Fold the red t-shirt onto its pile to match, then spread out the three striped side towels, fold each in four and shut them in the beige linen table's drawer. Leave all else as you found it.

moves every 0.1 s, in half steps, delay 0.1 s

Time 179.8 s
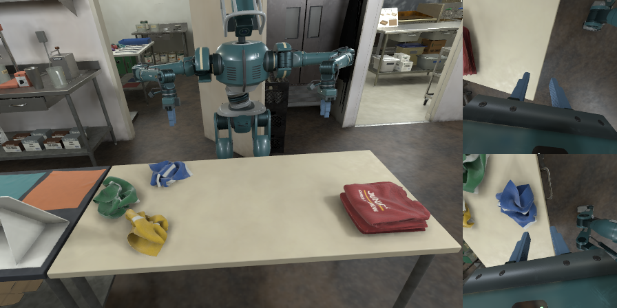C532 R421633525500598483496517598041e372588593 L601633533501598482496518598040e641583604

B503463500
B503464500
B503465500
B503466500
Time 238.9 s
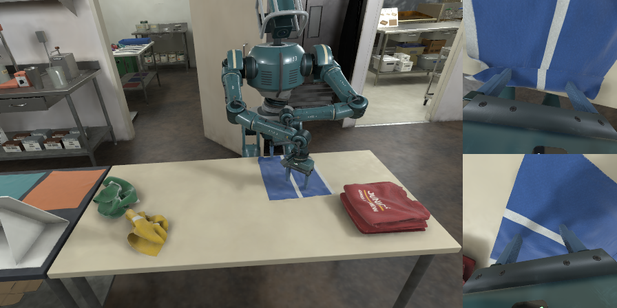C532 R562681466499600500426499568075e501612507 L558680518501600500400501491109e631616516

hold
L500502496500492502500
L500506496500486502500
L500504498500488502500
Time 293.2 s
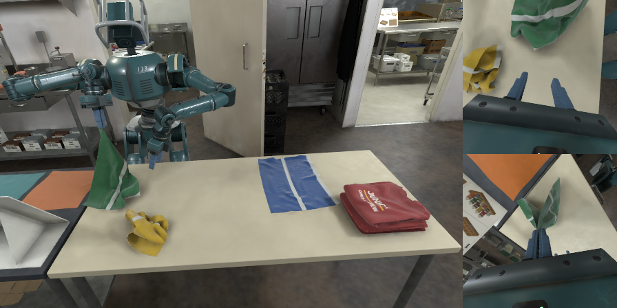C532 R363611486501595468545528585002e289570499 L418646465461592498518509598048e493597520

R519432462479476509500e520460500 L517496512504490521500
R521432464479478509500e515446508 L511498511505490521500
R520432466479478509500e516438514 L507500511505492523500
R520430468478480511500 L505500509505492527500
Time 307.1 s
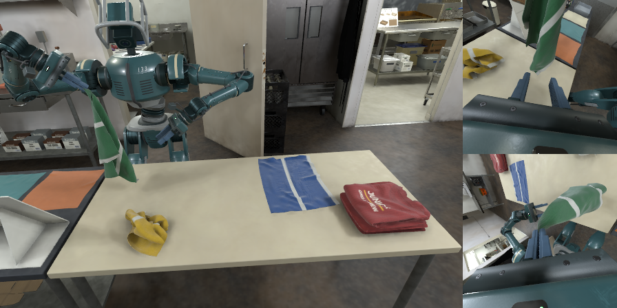C532 R374568466568571521432571480002e293573496 L418630485421553468462500593039e512594557

L499490472499508506504e493508475
L495486455501512510500e487516458
L489480444501516512500e481522443
L481480441499518512500e474532436
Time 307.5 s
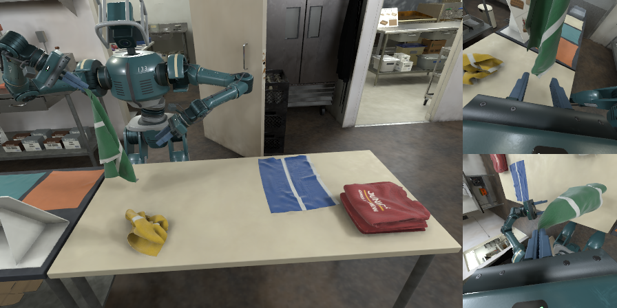C532 R374568466568571521432571480002e293573496 L417628478416548474469498595043e510598549

L475482441497518512500e468534434
L469488444497518512500
L462490447497520512500
L455492454497520510500
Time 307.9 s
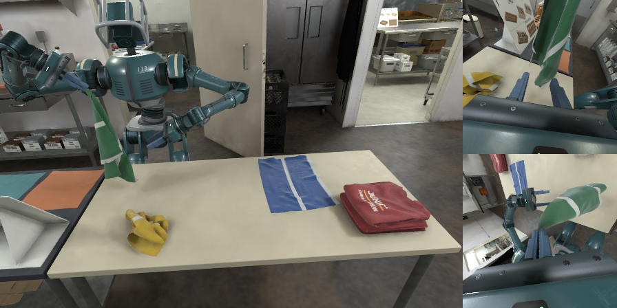C532 R374568466568571521432571480002e293573496 L412624466410540485483498599043e501605534

L450494462497518508500
L455496472497512506500
L466498482498508504500
L481500492500504502500
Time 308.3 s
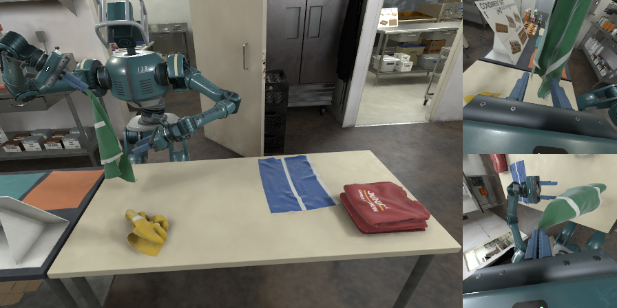C532 R374568466568571521432571480002e293573496 L402623458406535496495499600043e492609523

hold
hold
hold
hold
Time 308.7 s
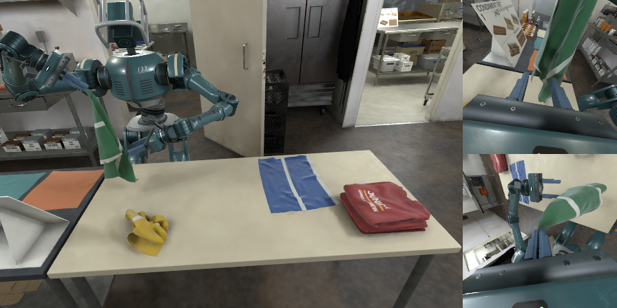C532 R374568466568571521432571480002e293573496 L400623457406534497496499600043e491610523

hold
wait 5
L492502499
L484504498
L474506497
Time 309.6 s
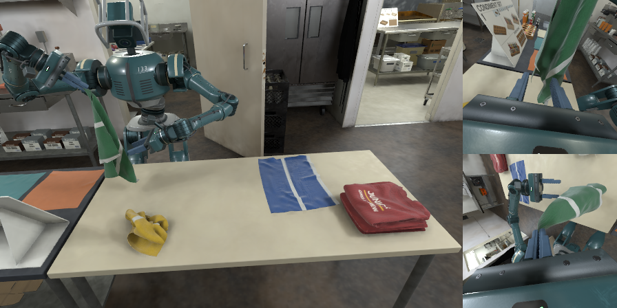C532 R374568466568571521432571480002e293573496 L399624457406534497496499600043e491610522

L468506496498500500500e486500484
L462506495e484500484
L462506497500500500497e482502484
L464506498e482504484
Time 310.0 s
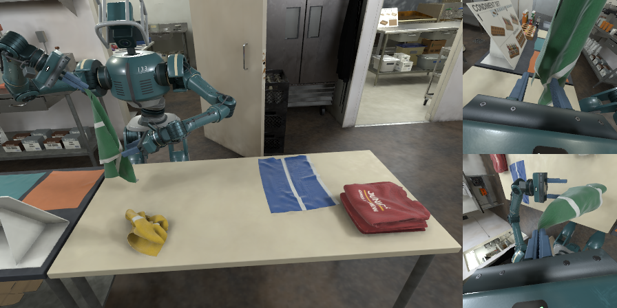C532 R374568466568571521432571480002e293573496 L392625457406534497497500600043e487610519

L466508498e482506486
L470506496e485502488
L478504497e489502493
L488502499498500500500
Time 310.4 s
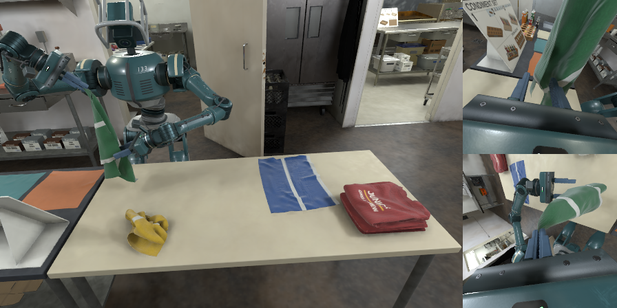C532 R374568466568571521432571480002e293573496 L385626456406534497497500600040e484611516

hold
hold
L502500500500500500487
L502500500502500500473
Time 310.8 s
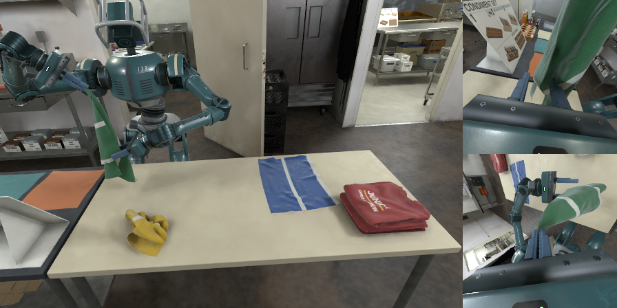C532 R374568466568571521432571480002e293573496 L384626456406534497497501600040e483611516

hold
L500500500500500500471
L500502500
hold
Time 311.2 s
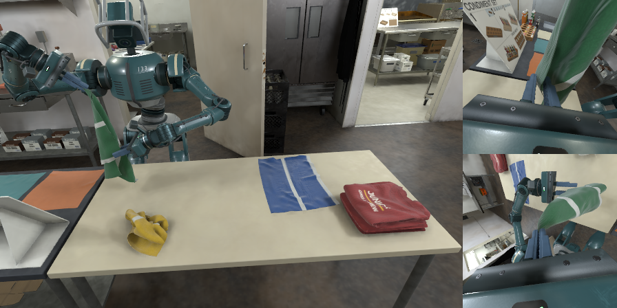C532 R374568466568571521432571480002e293573496 L385627456406534497497500600002e483611516

L500500498
hold
hold
hold
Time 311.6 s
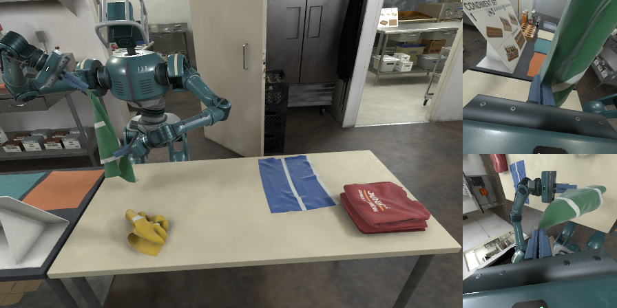C532 R374568466568571521432571480002e293573496 L385627456406534497497500600002e483611516

hold
hold
hold
hold
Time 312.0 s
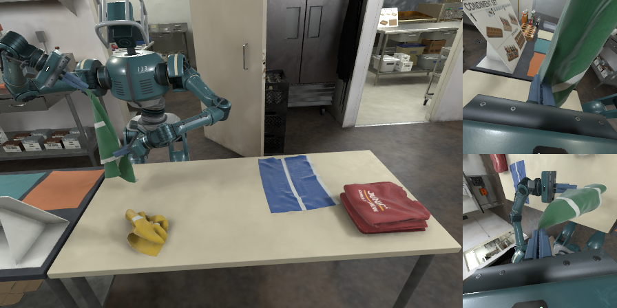C532 R374568466568571521432571480002e293573496 L385627455406534497497500600002e483611516

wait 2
B499502500
B496506500
B494510500
B492513500
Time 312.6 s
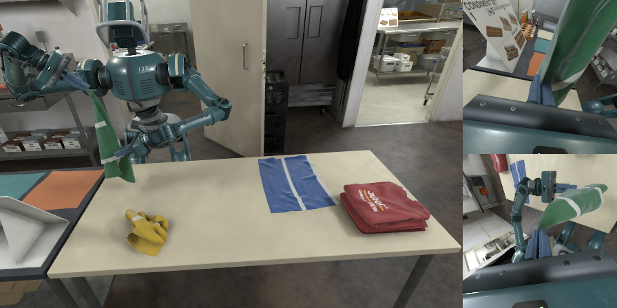C532 R376568468568571521432571480002e295573498 L388627457406534497497500600002e485611517

B491516500
B489519500
B487522500
B485525500
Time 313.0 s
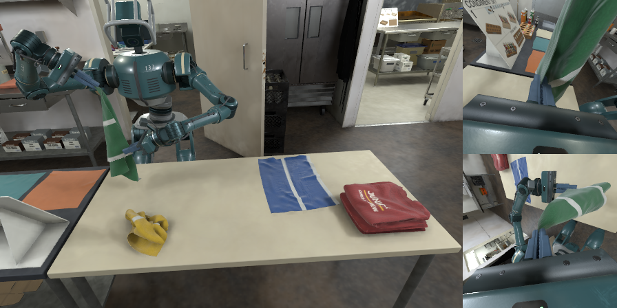C532 R385568473568571521432571480002e303573503 L396627463406534497497500600002e493611522

B483528500
B482530500
B481532500
B479534500
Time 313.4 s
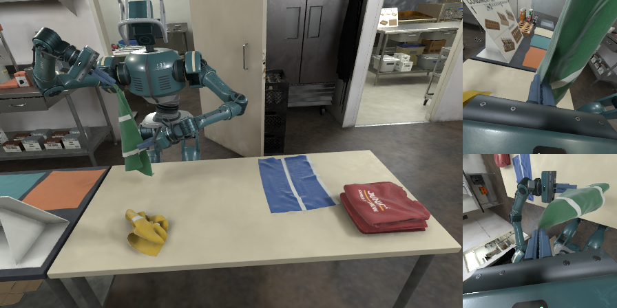C532 R396568480568571521432571480002e315573511 L407627470406534497497500600002e506611530

B478536500
B478538500
B478538500
B477539500
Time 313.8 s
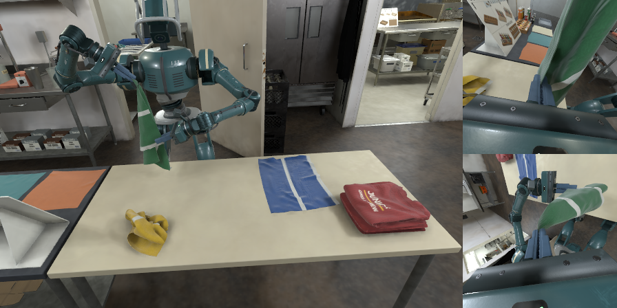C532 R412568490568571521432571480002e331573521 L423627480406534497497500600002e521611540

R500500500 B476539500
B476540500
B477539500
B477539500
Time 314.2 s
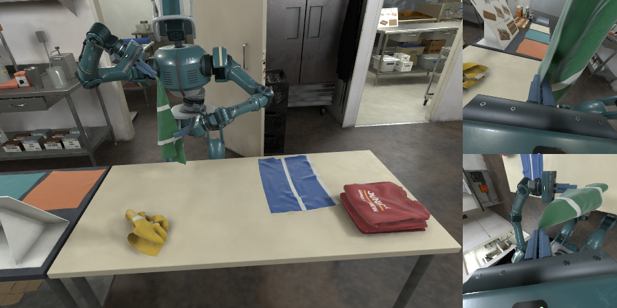C532 R431568503568571521432571480002e347573532 L442627492406534497497500600002e538611551

B477538500
B478537500
B479536500
B480534500
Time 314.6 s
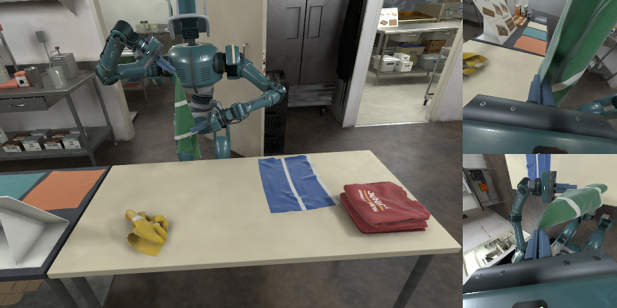C532 R444568511568571521432571480002e363573542 L455627501406534497497500600002e554611561

B481532500
B482530500
L500500500 B483527500
B485524500
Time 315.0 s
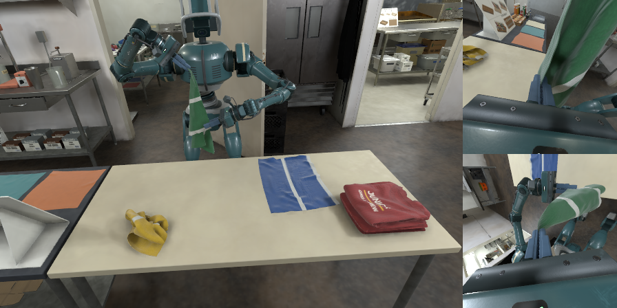C532 R458568521567571521432571480002e376573550 L469627510406534497497500600002e566611569

B487522500
B489519500
B491516500
B492512500
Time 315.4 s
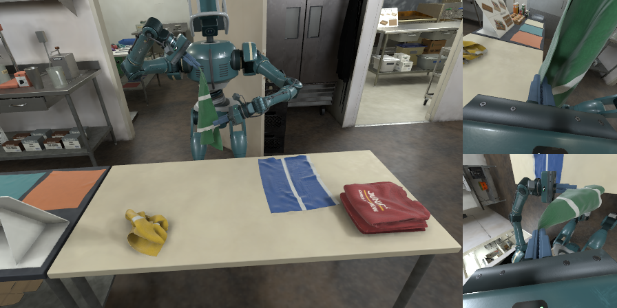C532 R465568525567571521432571480002e384573555 L476627515406534497497500600002e575611575

B494509500
B497506500
hold
hold
